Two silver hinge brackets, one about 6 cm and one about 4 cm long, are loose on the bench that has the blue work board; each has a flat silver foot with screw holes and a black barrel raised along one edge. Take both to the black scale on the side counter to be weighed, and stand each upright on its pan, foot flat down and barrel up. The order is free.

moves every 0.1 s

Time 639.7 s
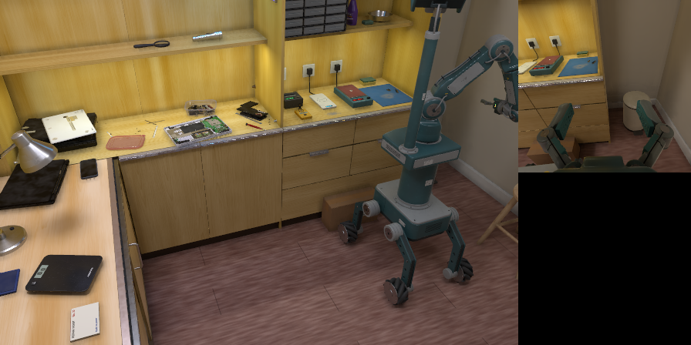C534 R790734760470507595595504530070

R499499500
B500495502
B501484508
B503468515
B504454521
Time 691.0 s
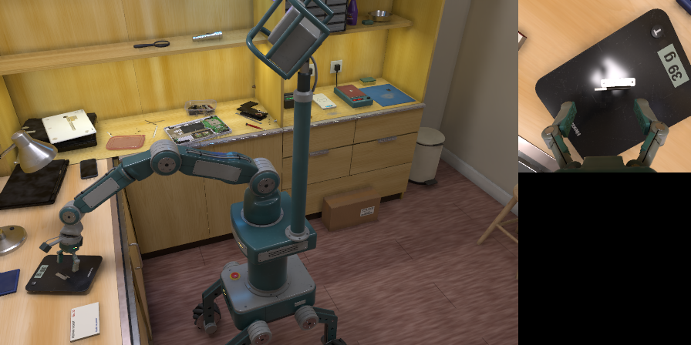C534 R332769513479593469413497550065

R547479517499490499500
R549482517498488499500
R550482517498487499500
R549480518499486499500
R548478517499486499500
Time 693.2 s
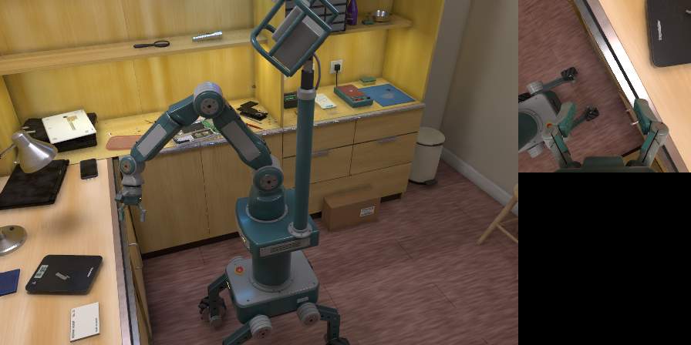C534 R382746546494591458401500515065

B466477459
B462475453
B457472448
B454470443
B451468439
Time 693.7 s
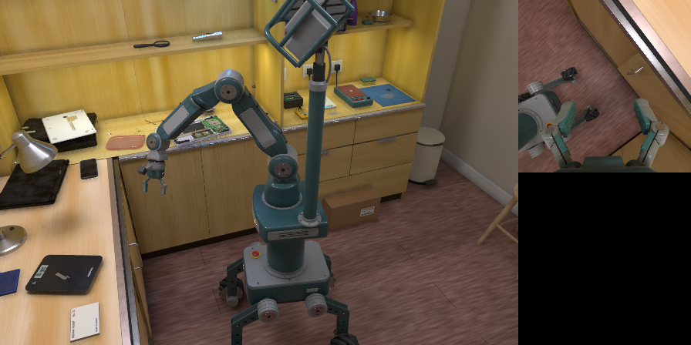C534 R395746589486591460405500533065

B447466436
B444464433
B442462429
B441462427
B440462426
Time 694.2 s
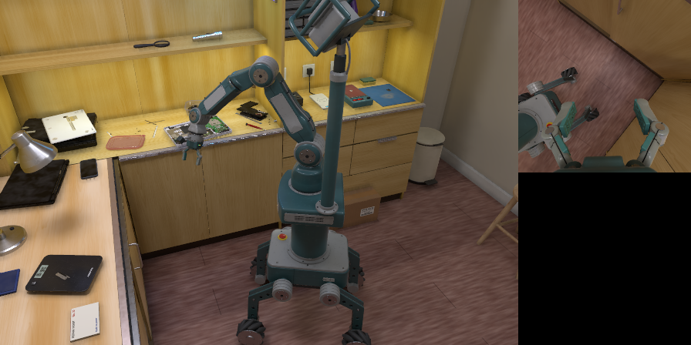C534 R425746645476591465417500556065

B439461426
B438461425
B439461427
B440462427
B442463429
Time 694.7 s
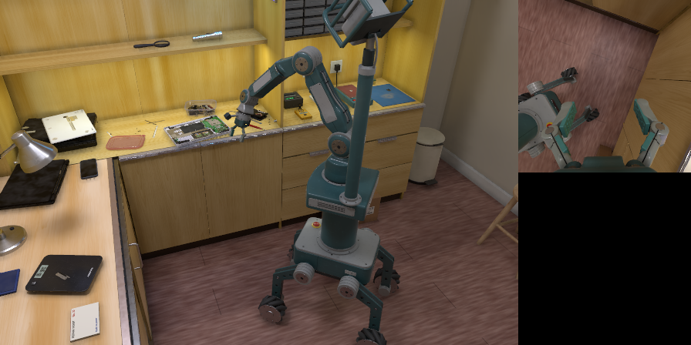C534 R473746693467590473436500577065

B444464431
B446465434
B449467438
B453469442
B457471446
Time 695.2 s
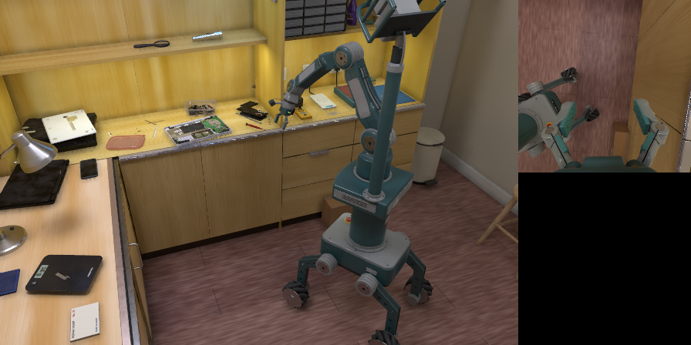C534 R525746723462590481457500590065

B461474451
B465477457
B470480463
B475482468
B480486475
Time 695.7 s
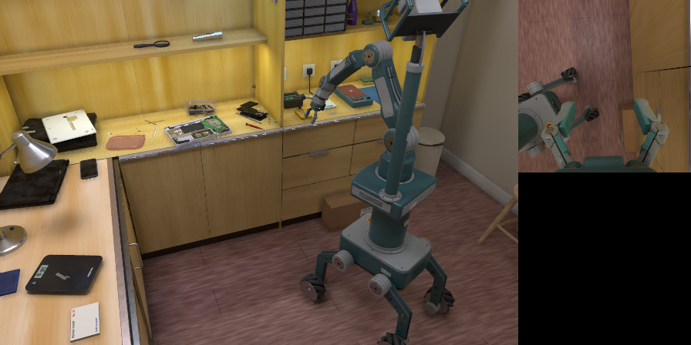C534 R560746735459590488471500596065

B486490482
B491493488
hold
B500496498
B503490498
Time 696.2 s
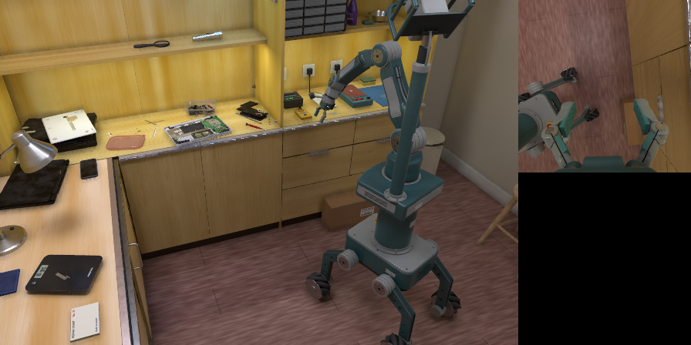C534 R570746738459591490475500597065

B504482496
B506473494
B507466493
B508459492
B509453490
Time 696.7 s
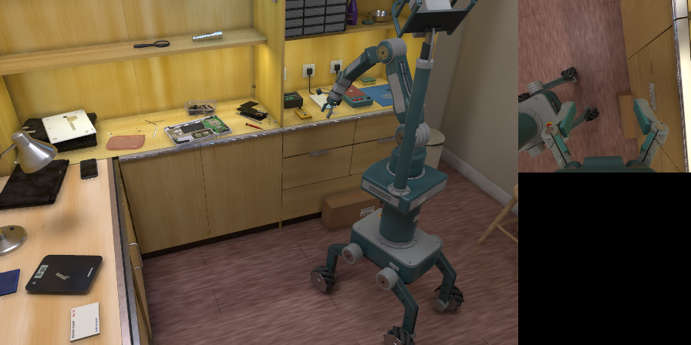C534 R582746752459591491478500597065

B510448488
B512444487
B512440486
B513436485
B513433484
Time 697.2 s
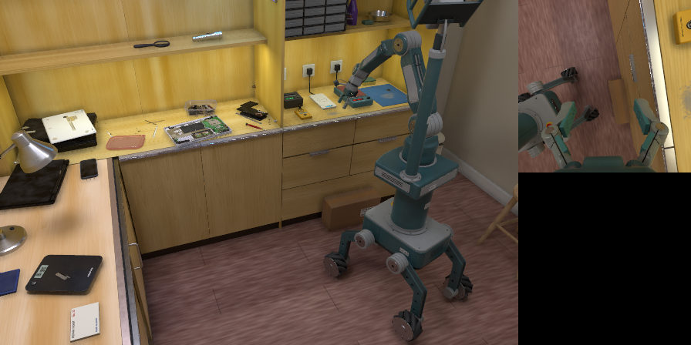C534 R608746780458591493482500598065

B514431484
B514430484
B514430484
B513432485
B513434485
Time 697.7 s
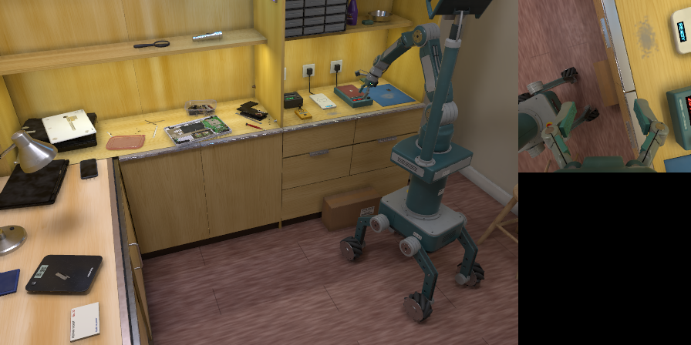C534 R642746812458591495488500599065

B513437485
B512441486
B511445488
B510450489
B509457490
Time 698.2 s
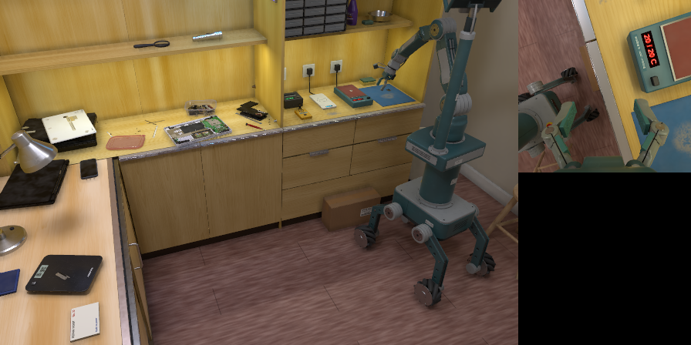C534 R672746837458590497493500600065

B508463491
B506470493
B505477495
B503485497
B501493498
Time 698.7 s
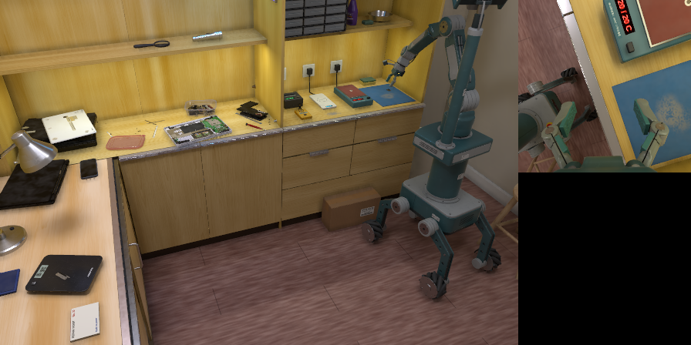C534 R687746849457590498496500600065

hold
hold
hold
hold
R505503511501499496479 B500500500
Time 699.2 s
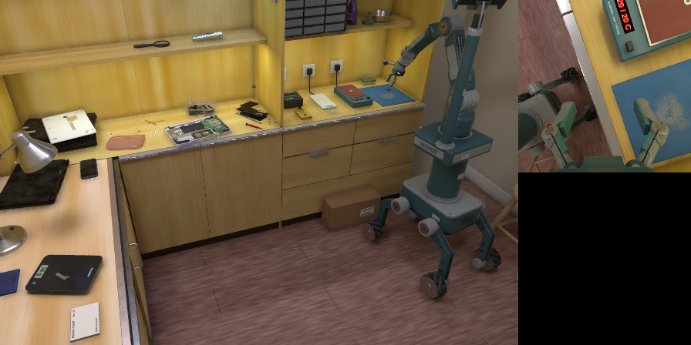C534 R687746849458591498496500600065

R510509524502497492500
R514514535503496488500
R517515542504495486500
R518516545504494485500
R518517546504494485500
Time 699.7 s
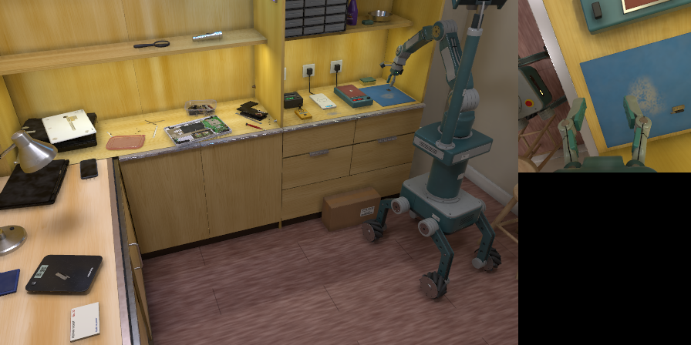C534 R694754868478598501487497599044

R518518547505495485500
R519518546505495484500
R519518546505495484500
R518518546505495484500
R517519544504495485500
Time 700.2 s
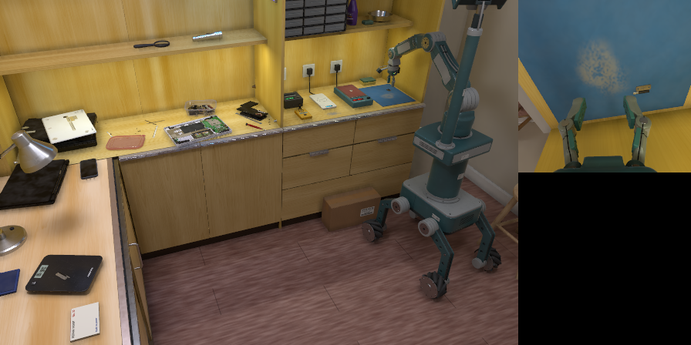C534 R704765893507600507476494597044

R516521541504494486500
R514521535504495488500
R511520529503497491500
R507518519502498495500
R504516510
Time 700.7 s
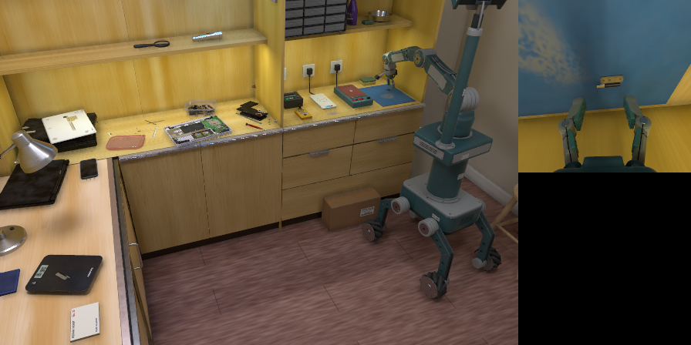C534 R711776911524596513468495595044

R502509505
hold
R500498499
hold
R500499499
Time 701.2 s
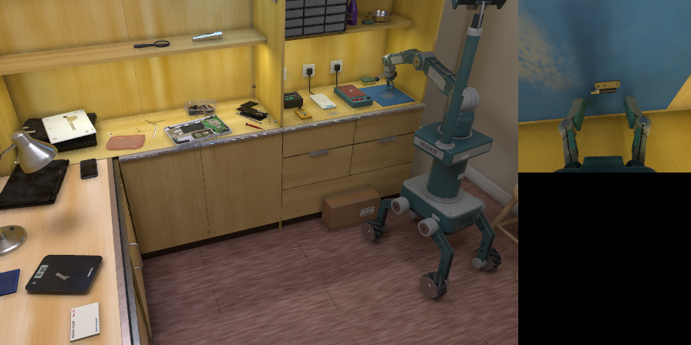C534 R711779912524596514468495595044

R500501499
R499503499
R499504498
R500503498
R500502499
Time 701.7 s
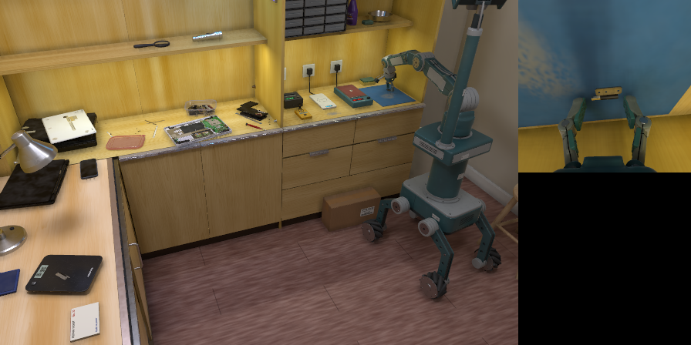C534 R711781912524596514468495595044

R500502499
R500501499
R501502499
R500498499
hold
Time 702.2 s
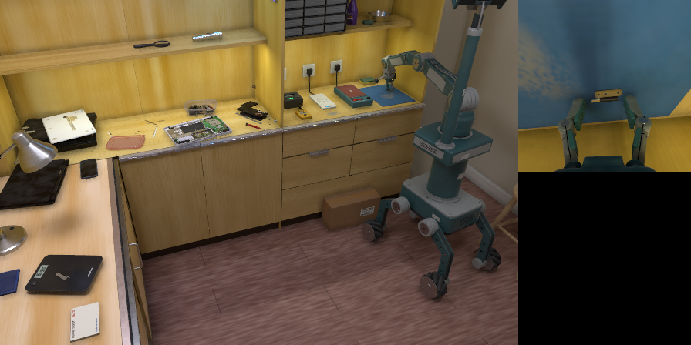C534 R710782912524596513468495595044

hold
R501499499
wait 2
R501498499
R501497499
hold
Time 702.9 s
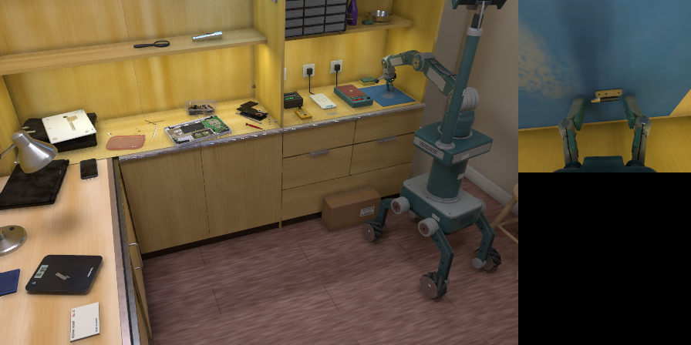C534 R711782912524596514468495595044

hold
hold
R500498499500501500484
hold
hold
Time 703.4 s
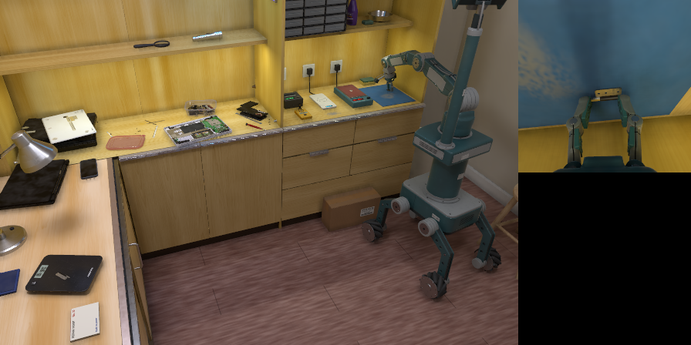C534 R710781912525596513469495595031

R501499499501500500494
hold
hold
hold
hold
R500485499
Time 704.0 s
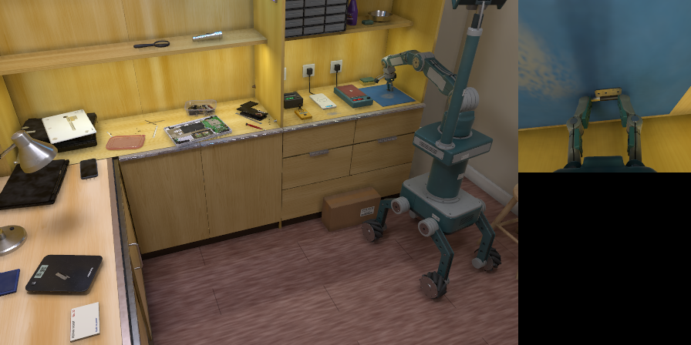C534 R711781912525596514469494595031

R500471497500499500500
R500457490500495499500
R500453482500491497500
R499455471501488496500
R499464461501486496500
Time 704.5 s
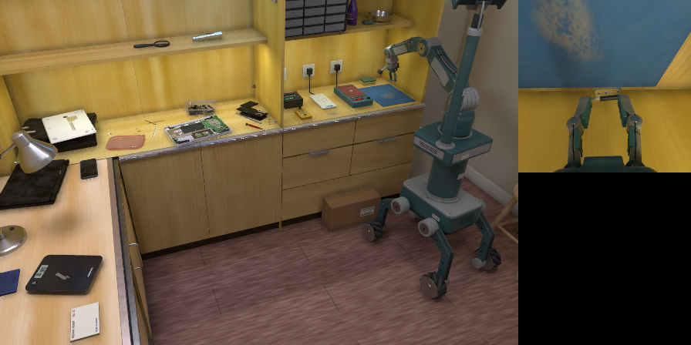C534 R710760902526595519455495589031

R499473452501485496500
R498481447501484496500
R498485445500484496500
R498486445500484496500
R498488449501486496500
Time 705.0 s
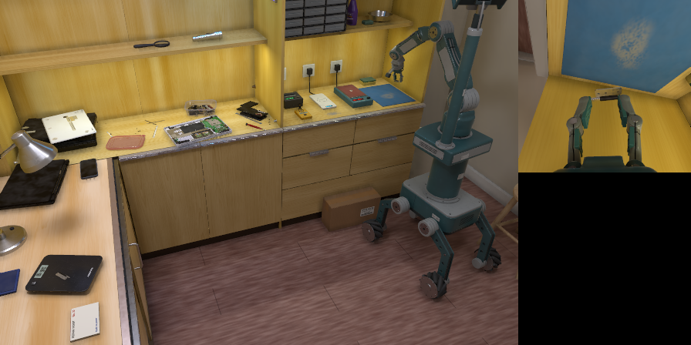C534 R709750874526592529430497571031

R498489453501487496500
R499490460500489496500
R499492469500491497500
R500495483500495499500
hold
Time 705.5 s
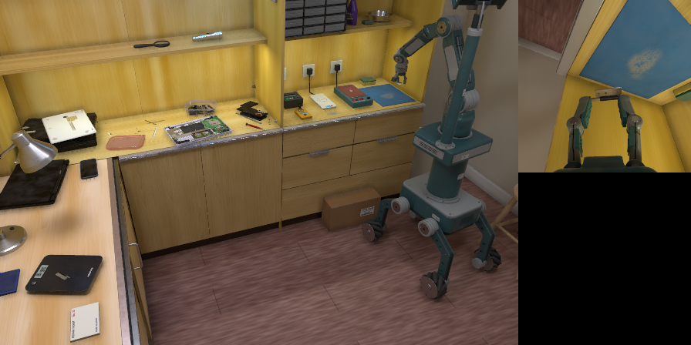C534 R708747858525591534419500559031

R501499500
hold
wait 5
B500501500
B499505502
R501498500 B498512504
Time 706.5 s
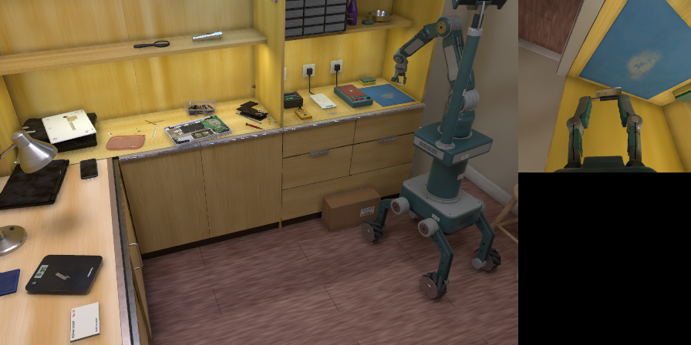C534 R707747858525591534419500559031

B498520505
B497526507
B496532509
B494537511
B494543513
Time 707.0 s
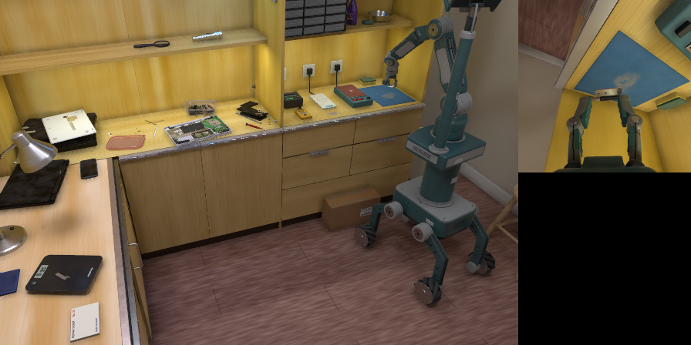C534 R689747846524591535417500556031

B493548515
B492552516
B491556517
B491561518
B491565519
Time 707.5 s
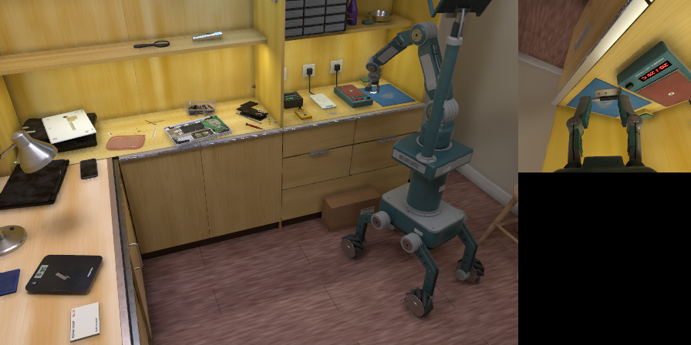C534 R657747824522591536414500551031

B490567520
B489569521
B489571521
B490571521
B490571522
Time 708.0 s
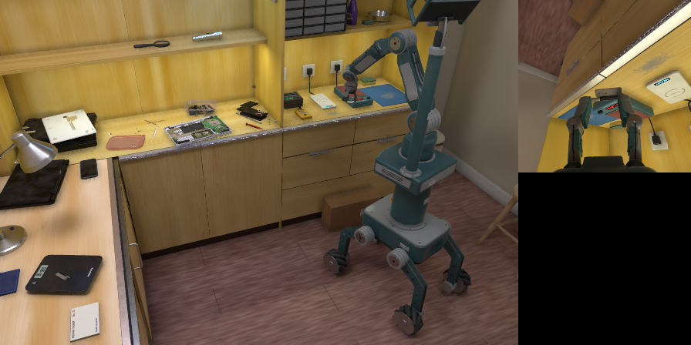C534 R618747793519591538410500544031

B489571522
B489571521
B489570521
B490568520
B491565519
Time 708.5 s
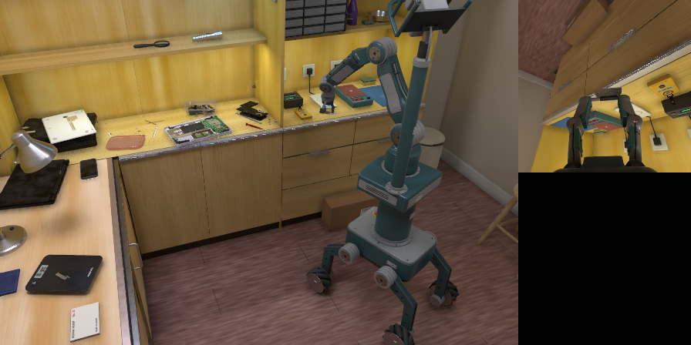C534 R583747759516591539407500537031

B491561519
B491557518
B492553516
B493549514
B494543513
